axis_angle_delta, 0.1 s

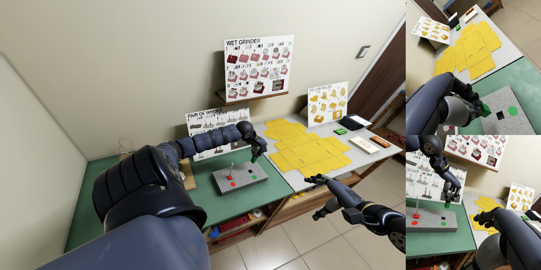R 522 111 279, -8 35 -93, 62 75 23, 96, tips 15 -12 123, 21 106 124, 4 106 125, -13 107 122, -28 104 102. L 568 394 177, -1 0 -100, -100 3 1, 0, tips 16 -40 125, 24 -53 125, 7 -56 125, -10 -41 59, -22 -40 54. Base. Head 61 42. Camera 91 74 770, 36 65 -67, 88 -48 0

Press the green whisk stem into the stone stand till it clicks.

right position: 0.0 0.0 0.0; thumb: 0.0 0.0 0.0
left position: 0.2 -0.2 -4.7; rotation: 0.09 -0.32 -0.94 2.1; thumb: -0.2 -0.5 -0.1; index: -0.1 0.1 0.0; middle: 0.0 0.5 -0.2; ring: 0.0 0.0 0.0; little: 0.0 0.0 0.0
base: 0.0 0.0 0.0
